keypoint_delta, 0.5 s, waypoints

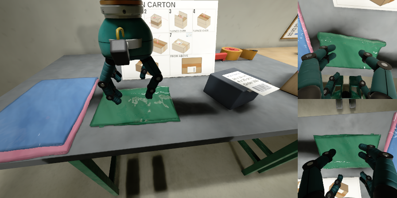R -37 154 198, 0 100 0, -99 0 -11, 56, tips 0 -38 146, 12 36 146, -12 36 146. L -57 153 297, -1 100 0, 99 1 12, 57, tips 0 37 146, 12 -37 147, -12 -37 147. Base. Head -7 40. Camera 235, 0 65 76, 100 0 0

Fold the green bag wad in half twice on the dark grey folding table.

R502562498506500498497500502t500499500i500500500m500500500 L511562501496499497504499503t500500500i500500500m500500500 B500500500 E501500
